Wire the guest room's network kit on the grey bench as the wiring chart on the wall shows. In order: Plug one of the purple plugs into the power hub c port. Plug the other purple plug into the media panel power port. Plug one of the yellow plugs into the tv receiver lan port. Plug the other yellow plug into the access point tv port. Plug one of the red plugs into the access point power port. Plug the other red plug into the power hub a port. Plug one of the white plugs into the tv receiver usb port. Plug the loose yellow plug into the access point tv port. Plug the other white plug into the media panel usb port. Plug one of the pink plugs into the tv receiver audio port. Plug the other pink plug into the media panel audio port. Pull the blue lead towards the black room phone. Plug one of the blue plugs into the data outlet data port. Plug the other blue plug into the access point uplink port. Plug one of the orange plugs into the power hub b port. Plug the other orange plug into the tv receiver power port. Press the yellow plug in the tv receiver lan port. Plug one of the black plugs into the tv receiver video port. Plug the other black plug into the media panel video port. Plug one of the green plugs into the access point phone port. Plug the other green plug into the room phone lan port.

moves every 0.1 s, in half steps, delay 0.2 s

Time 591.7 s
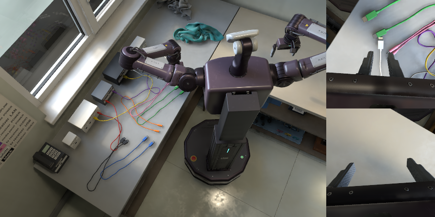C564 R648834487500600500400500500110e685744425 L491869481499600499401499488030e439762445

hold
hold
hold
L498500498
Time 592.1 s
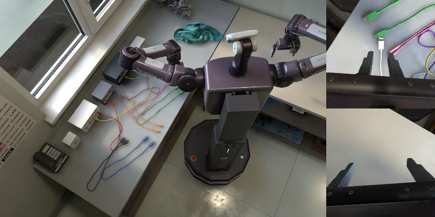C564 R648834487500600500400500500110e685744425 L491869480500600499401500488030e439762444

hold
hold
hold
L500518500502496500500
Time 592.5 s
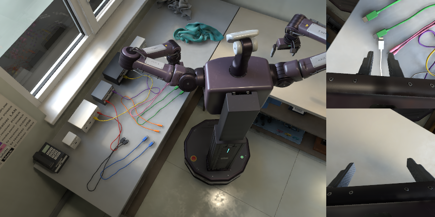C564 R648834487500600500400500500110e685744425 L491869480500600499401500488030e439762444

L498538502502492500500
L495556503502490500500
L497564504502490500500
L498558500
